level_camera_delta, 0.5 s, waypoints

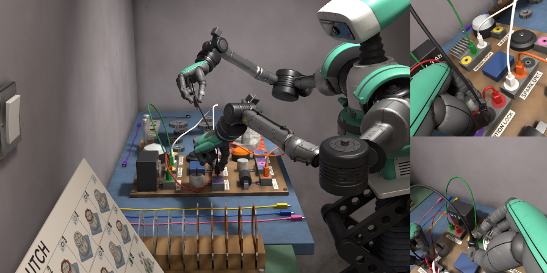R -34 392 1650, 20 67 -71, -97 1 -26, 1, tips 15 36 124, 16 59 125, 7 44 66, -10 42 59, -22 41 53. L 21 531 1471, 14 94 30, 87 3 -50, 1, tips 16 -34 124, 17 -55 126, 6 -45 63, -10 -43 56, -22 -42 51. Base. Camera 591, 0 29 96, 100 2 0

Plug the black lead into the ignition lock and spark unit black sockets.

R500500500500500500499t501505499i501496499m500500500r500500499l500500500 L501507500500500499499t500485495i502515494m500500500r500501500l501500500 B500500500
